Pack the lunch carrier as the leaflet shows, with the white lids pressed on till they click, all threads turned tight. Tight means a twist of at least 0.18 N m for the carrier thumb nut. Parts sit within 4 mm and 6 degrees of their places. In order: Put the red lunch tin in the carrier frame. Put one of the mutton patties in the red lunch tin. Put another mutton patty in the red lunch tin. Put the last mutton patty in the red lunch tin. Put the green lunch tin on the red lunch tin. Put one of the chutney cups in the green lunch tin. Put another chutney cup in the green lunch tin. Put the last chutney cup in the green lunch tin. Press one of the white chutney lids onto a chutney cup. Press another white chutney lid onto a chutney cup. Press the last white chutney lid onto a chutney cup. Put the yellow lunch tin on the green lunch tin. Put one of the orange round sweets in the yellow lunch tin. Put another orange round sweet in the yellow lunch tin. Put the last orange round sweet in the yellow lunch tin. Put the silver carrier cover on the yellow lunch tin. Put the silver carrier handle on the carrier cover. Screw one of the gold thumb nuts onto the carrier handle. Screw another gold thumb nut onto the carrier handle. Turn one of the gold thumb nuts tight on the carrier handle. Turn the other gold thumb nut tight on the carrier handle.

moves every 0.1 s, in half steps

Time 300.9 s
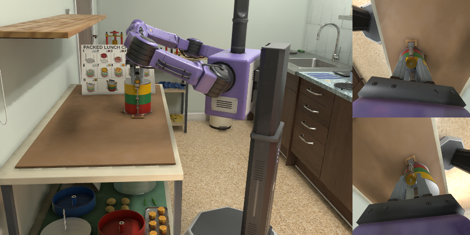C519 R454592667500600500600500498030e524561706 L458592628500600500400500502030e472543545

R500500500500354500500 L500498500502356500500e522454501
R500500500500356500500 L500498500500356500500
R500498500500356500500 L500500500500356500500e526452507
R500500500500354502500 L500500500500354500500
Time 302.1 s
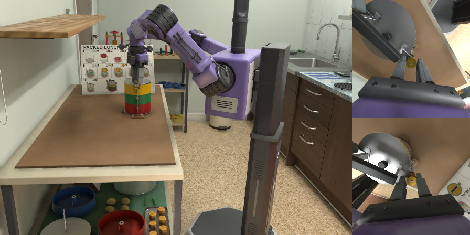C519 R454592667499600500429500570030e527551706 L458592628500600500571500430030e488519551

R500500500500600500500e494516500 L500500500500600500500
R500500496498630498500 L500500498500630500500
R500500496498644500500 L500500498500644500500e457554480
R500500498498648500500 L500500500500648500500
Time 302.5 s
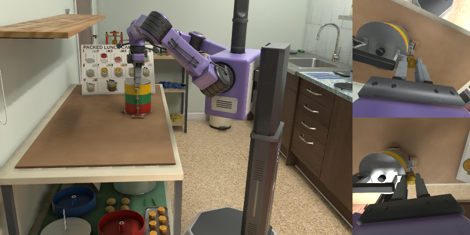C519 R454592667499600500485500599024e527554707 L458592628500600500514500401024e482526548

R500500498498648500500 L500500500500648500500e459556486
R500500498498648500500 L500500500500646500500
R500500498498648500500 L500500500500646500500e468554491
R500500498498648500500 L500500500500646500500
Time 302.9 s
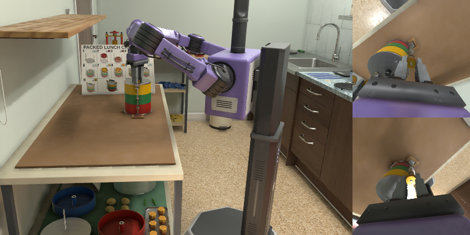C519 R454592667500600500565500576024e526556707 L458592628500600500434500425024e476535546

R500500498498648500500 L500500500500646500500e472552497
R500500498498648500500 L500500500500644500500
R500500498498648500500e492532498 L500500500500644500500e474554501
R500500498498646500500 L500500502500646500500
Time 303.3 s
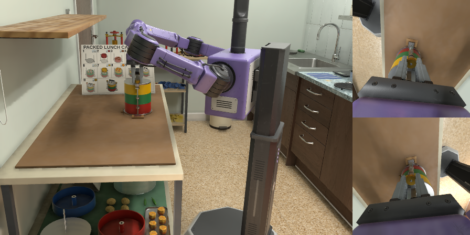C519 R454592667500600501600500500024e524560706 L458592628500600500400500501024e472543545

R500500498498646502500 L502500502500646500500
R502500498498646502500 L502500502500646500500e482548505
R502500498498646502500 L502500500500646500500
R502500498498644500500 L502500500500644500500e482554509
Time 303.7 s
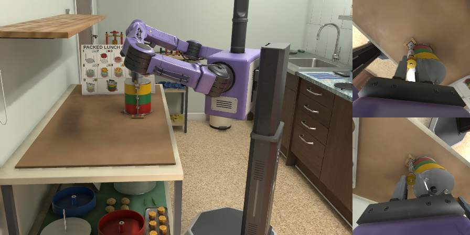C519 R454592667500600500565500424024e523565705 L458592628500600500436500576024e468551546

R502500498498636500500 L502500500500636500500
R502500498498622500500 L502500500500620500500
R502500498498582500500 L502500500500582500500
R502500498498544500500
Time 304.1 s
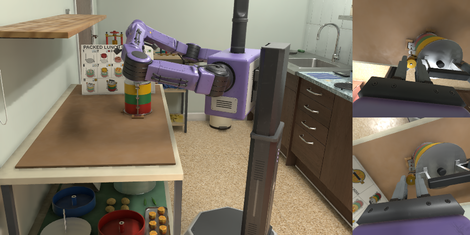C519 R454592667500600500499500400024e522568704 L457592628500600500502500600024e466558547

hold
hold
hold
R502500498498460500500 L502500500500462500500e502494498
